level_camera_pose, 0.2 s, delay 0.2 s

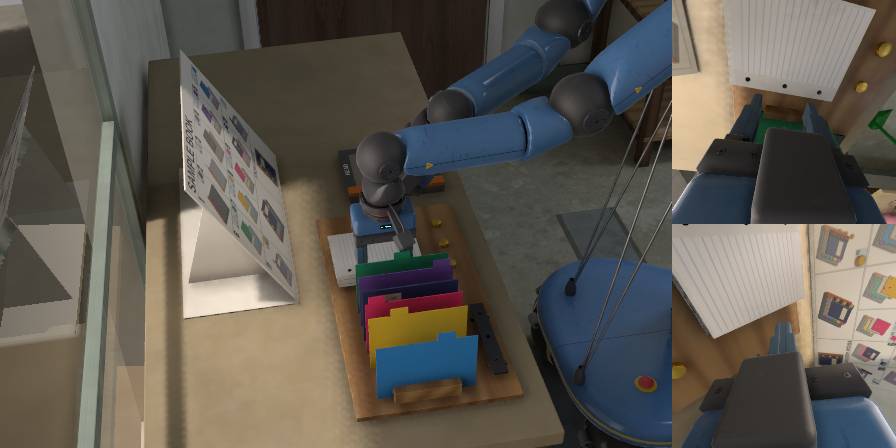R 7 1038 1276, -63 77 -15, -76 -64 -12, 0. L 28 1041 1133, 0 100 4, 99 -1 15, 60. Base. Camera 1109, -3 64 77, 100 5 0
R502760569437577485424436488000 L507760533500600504599499515060 B500500500

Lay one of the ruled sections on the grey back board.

R502761567437577485424436489000 L507762532500600503599500515060
